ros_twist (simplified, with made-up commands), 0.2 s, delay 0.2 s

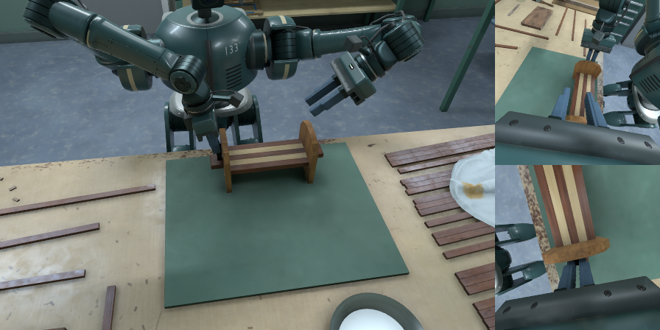R 369 -9 121, 1 21 -98, 100 1 1, 8. L 414 208 256, 0 -77 -64, -100 0 0, 28. Base. Camera 1035 -25 735, -69 10 -72, 14 99 0

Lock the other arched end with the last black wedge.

right_twist: {linear: {x: 0.001, y: 0.005, z: -0.063}, angular: {x: 0.00, y: 0.00, z: 0.00}}
right_gripper: {position: 0.000}
left_twist: {linear: {x: 0.000, y: 0.000, z: 0.000}, angular: {x: 0.00, y: 0.00, z: 0.00}}
left_gripper: {position: 0.028}
cmd_vel: {linear: {x: 0.000, y: 0.000}, angular: {z: 0.00}}
